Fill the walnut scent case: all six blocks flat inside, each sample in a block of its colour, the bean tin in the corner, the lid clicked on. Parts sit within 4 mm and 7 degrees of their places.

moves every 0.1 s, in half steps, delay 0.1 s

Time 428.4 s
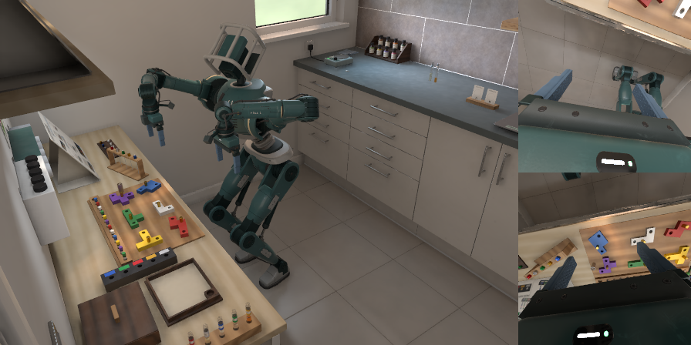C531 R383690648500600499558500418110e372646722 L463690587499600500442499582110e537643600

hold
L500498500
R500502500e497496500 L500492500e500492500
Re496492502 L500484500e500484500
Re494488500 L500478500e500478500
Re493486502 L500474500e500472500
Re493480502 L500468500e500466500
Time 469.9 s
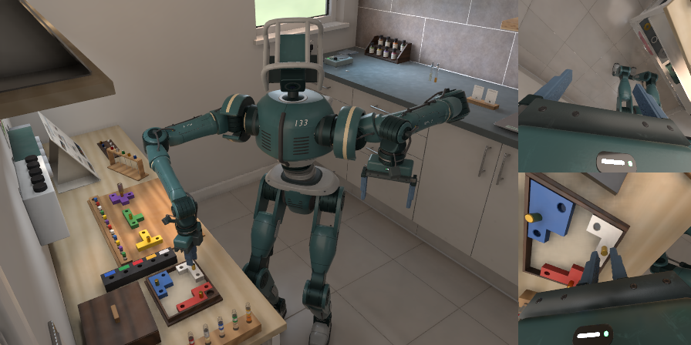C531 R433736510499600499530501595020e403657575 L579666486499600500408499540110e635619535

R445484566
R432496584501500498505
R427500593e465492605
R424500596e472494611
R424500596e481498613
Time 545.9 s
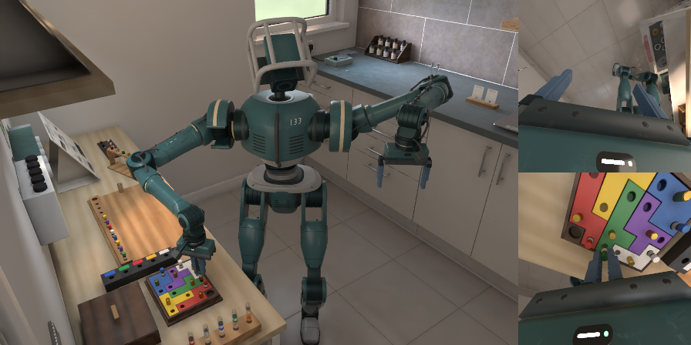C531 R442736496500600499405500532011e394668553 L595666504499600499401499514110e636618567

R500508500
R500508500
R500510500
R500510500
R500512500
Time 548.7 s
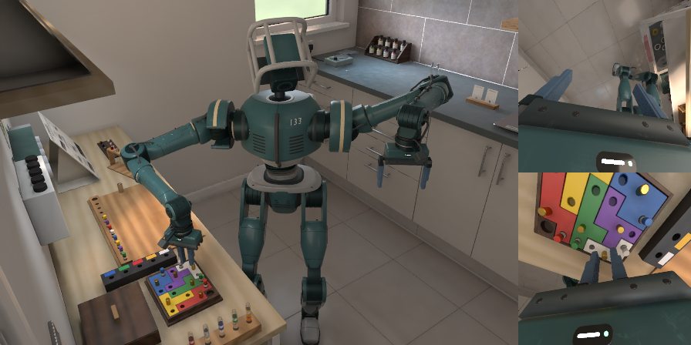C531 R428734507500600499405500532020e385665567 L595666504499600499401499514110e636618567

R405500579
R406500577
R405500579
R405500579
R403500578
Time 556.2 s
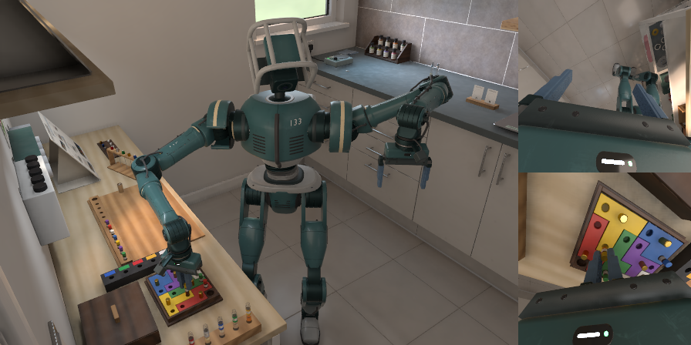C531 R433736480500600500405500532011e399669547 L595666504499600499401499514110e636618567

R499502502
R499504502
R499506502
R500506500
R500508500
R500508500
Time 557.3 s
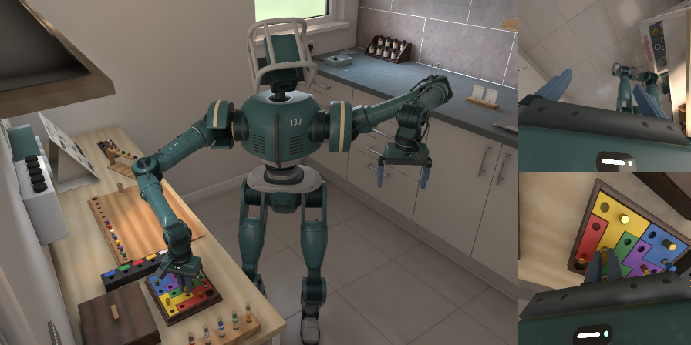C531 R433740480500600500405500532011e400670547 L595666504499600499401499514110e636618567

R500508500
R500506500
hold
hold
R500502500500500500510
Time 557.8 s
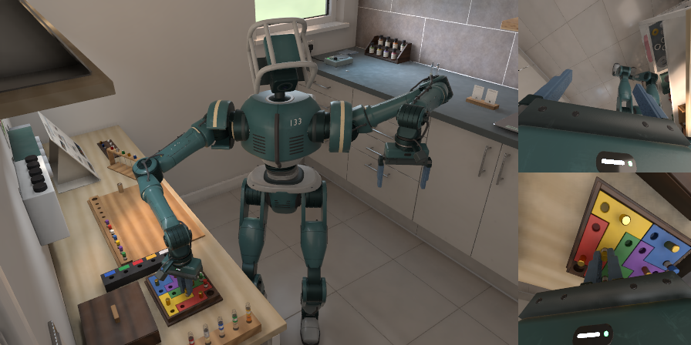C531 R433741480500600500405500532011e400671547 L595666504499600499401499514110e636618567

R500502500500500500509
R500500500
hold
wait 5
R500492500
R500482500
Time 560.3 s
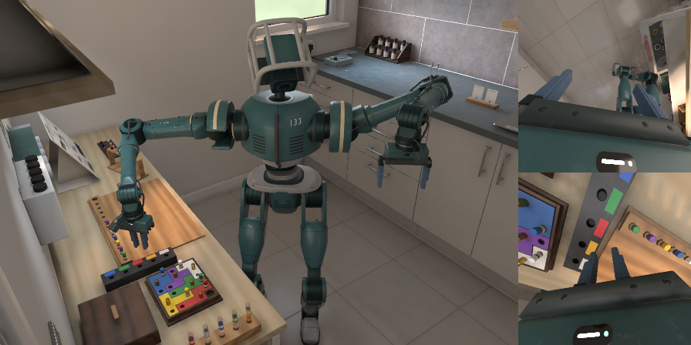C531 R385734529500600499405500531025e377657602 L595666504499600499401499514110e636619567

R410500591
R409500593
R410500591e515478558
R410500591e515490550
R411500590
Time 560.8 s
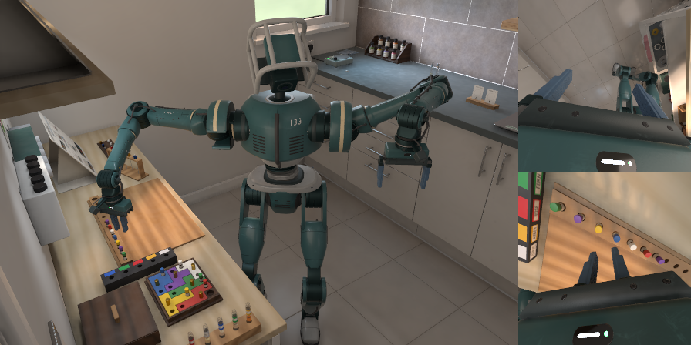C531 R360734554500600499405500531025e381649621 L595666504499600499401499514110e636618567

R419500581
R432500569
R455500546
R476500524
hold
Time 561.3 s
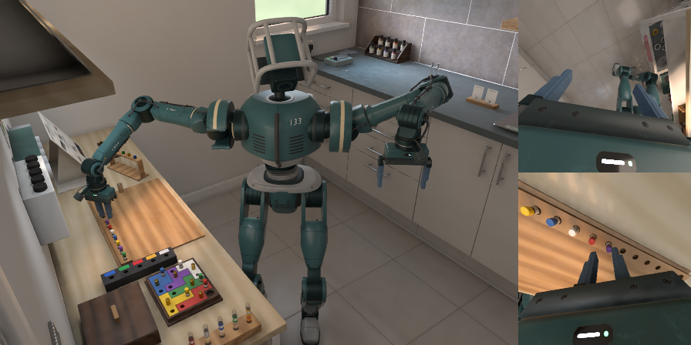C531 R341734574500600499405500531025e383647628 L595666504499600499401499514110e636618567

R499500502
hold
hold
R500504500
R500508500
R500518500
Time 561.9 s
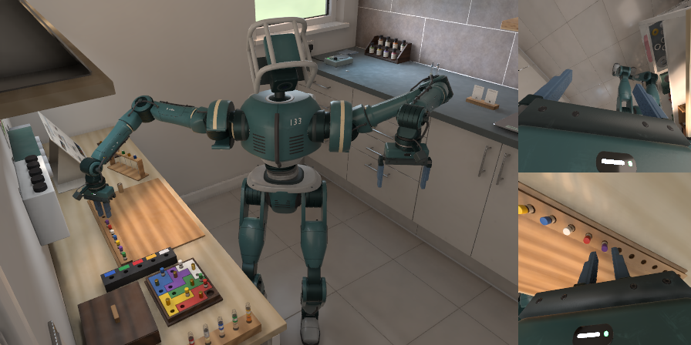C531 R340734575499600499405500531025e383647628 L595666504499600499401499514110e636618567

R500528500
R498534499
R500532500
R500522500
R500512500
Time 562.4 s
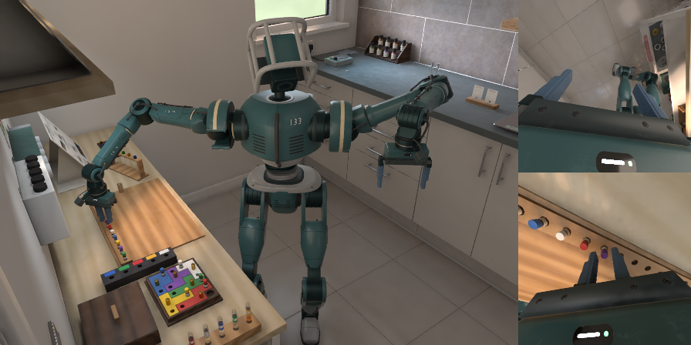C531 R340741575499600499405500531025e382648625 L595666504499600499401499514110e636618567

hold
hold
R500500500498500499484
hold
hold
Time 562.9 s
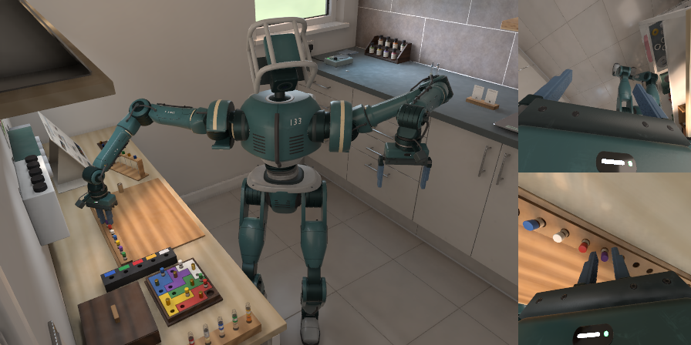C531 R340743575500600499405500531022e382648624 L595666504499600499401499514110e636618567

hold
R500500500502500501496
hold
R500500500500500500500
hold
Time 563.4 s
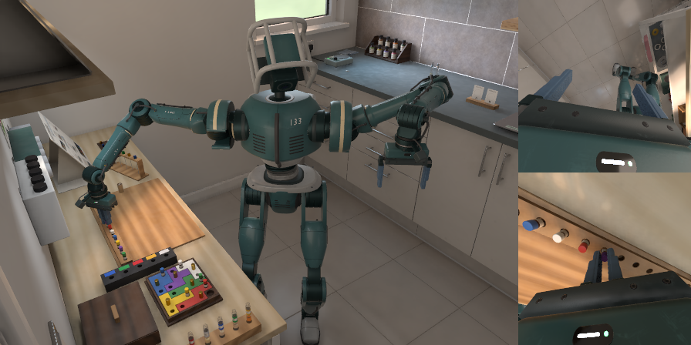C531 R340743575499600499405500531011e382648624 L595666504499600499401499514110e636618567

hold
R500494500
R500484500
R501466498
R503448497
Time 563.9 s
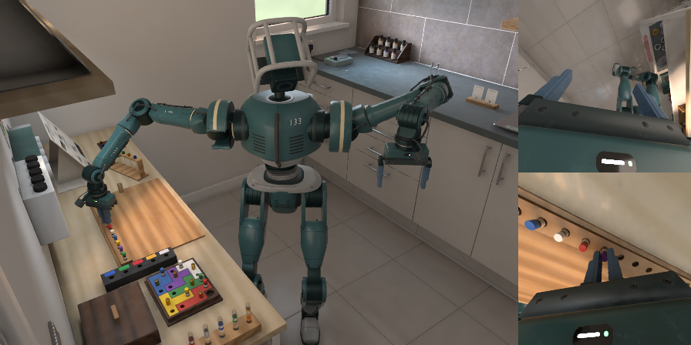C531 R340742575500600499405500531011e382648625 L595666504499600499401499514110e636618567

R515440486e512492526
R531444474e509498521
R553462454
R573480434
R587494422
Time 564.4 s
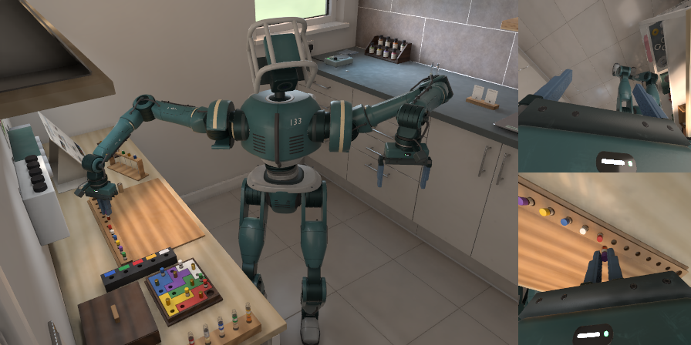C531 R346728569499600499405500532011e384646630 L595666504499600499401499514110e636618567

R592500418
R592502418
R592500418
R593500417
R593500417
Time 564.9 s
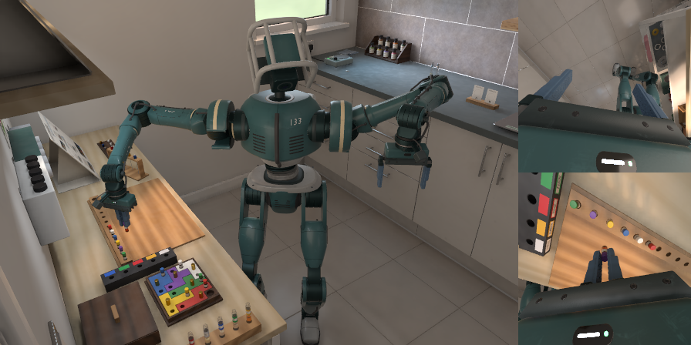C531 R368727550499600499405499531011e380649619 L595666504499600499401499514110e636618567

R592502418
R592502418
R593500417
R592500418
R590506421e512526401
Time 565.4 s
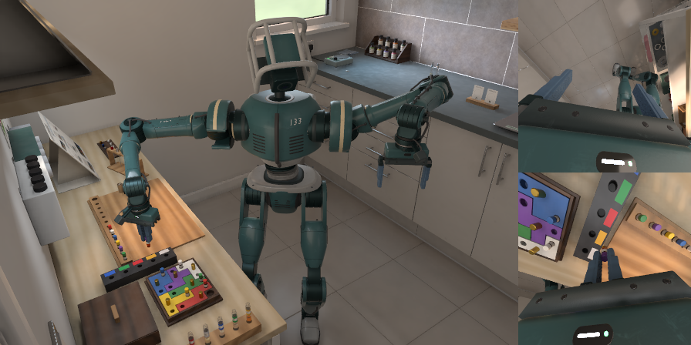C531 R393727528500600499405500532011e377658597 L595666504499600499401499514110e636618567

R581516428
R563532443
R543544463
R521536481
R508522494
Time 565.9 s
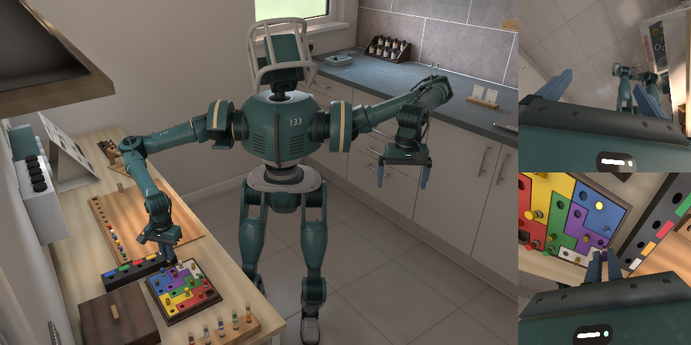C531 R415733508500600500405500532011e382665575 L595666504499600499401499514110e636618567

R500510500
R499504502
hold
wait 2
R498502499
R498504499
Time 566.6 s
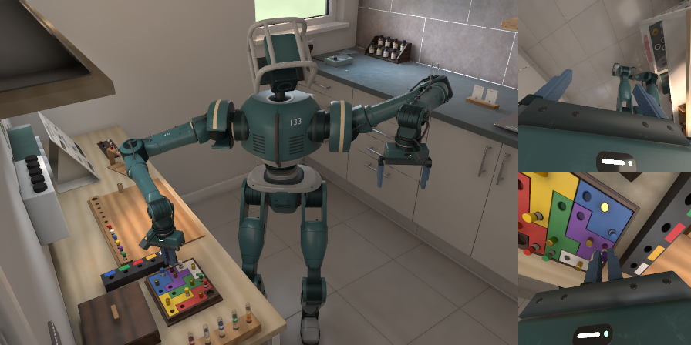C531 R416736508500600499405500532011e382666574 L595666504499600499401499514110e636618567

R498506499
R500508500
R500508500
R500508500
R500510500
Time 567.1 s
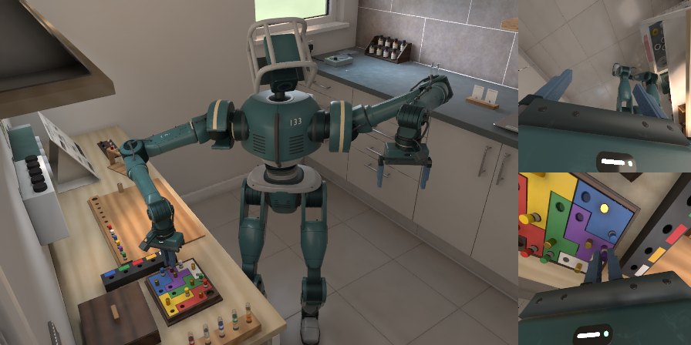C531 R415738507500600499405500532011e383667574 L595666504499600499401499514110e636618567

R502512501
R500512500
R500508500
R500508500
R500506500
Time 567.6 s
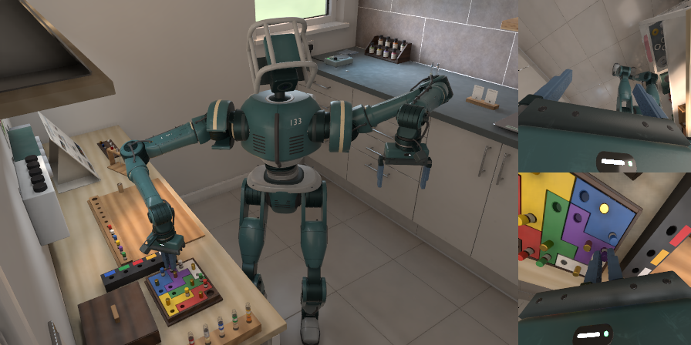C531 R415741508500600499405500532011e383668574 L595666504499600499401499514110e636618567

hold
R500502500
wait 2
R500502500500498500510
R500502500500498500509
hold
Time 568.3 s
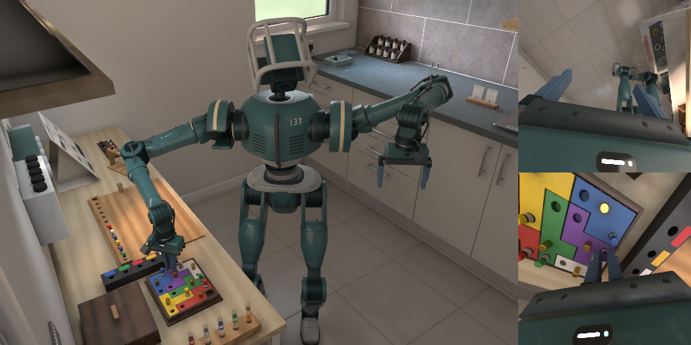C531 R415741508500600499405500531016e383668574 L595666504499600499401499514110e636618567

hold
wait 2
R500492500
R500482500
R497468500
R492460506
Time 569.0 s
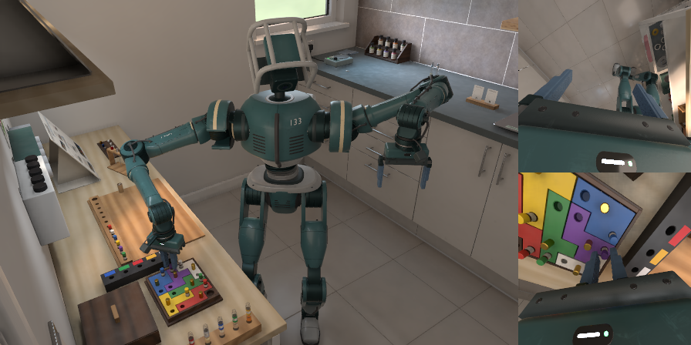C531 R415739508500600499405500531020e383667574 L595666504499600499401499514110e636618567

R472470523
R448486545500500500505
R424496563
R409500577
R402500582
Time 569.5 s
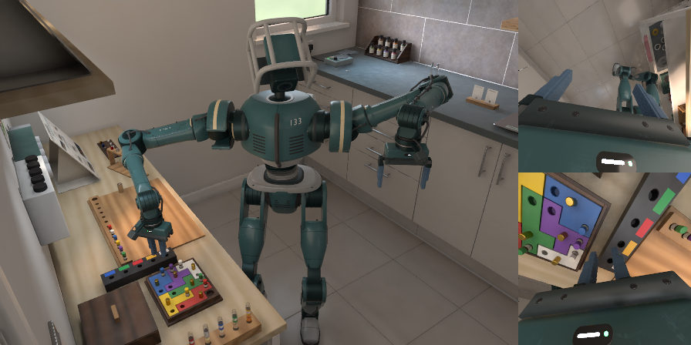C531 R405734516500600499405500531025e379662586 L595666504499600499401499514110e636618567

R401500583
R400500585
R400500585
R401498583
R401500583e511478560
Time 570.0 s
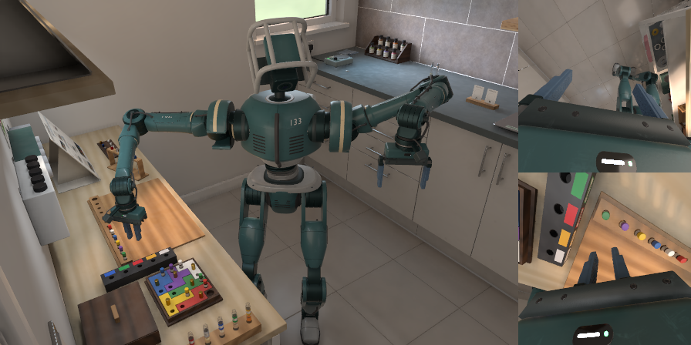C531 R375734541500600499405500531025e378653610 L595666504499600499401499514110e636618567

R401500583
R402500582
R410500576
R424500563
R450500542
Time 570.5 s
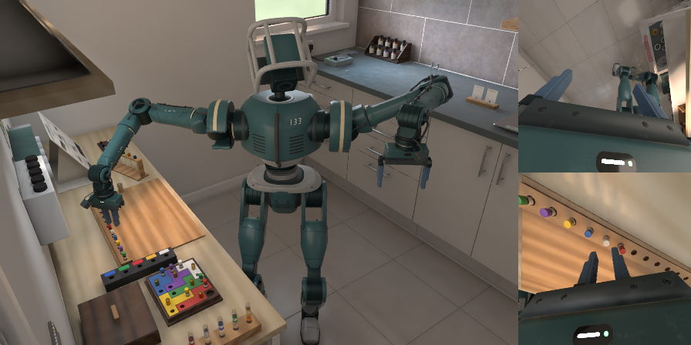C531 R350734562500600499405500531025e382647623 L595666504499600499401499514110e636618567

R474500520
R491502508
hold
R500500500500502500500
hold
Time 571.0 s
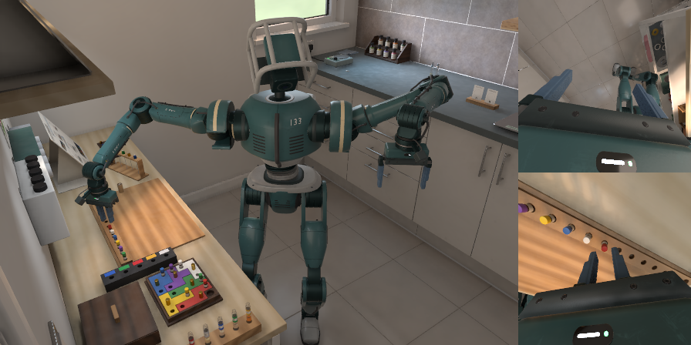C531 R345734567500600499405500531025e382646625 L595666504499600499401499514110e636618567

hold
R500502500
R500508500
R500520497
R500528497
R500532500
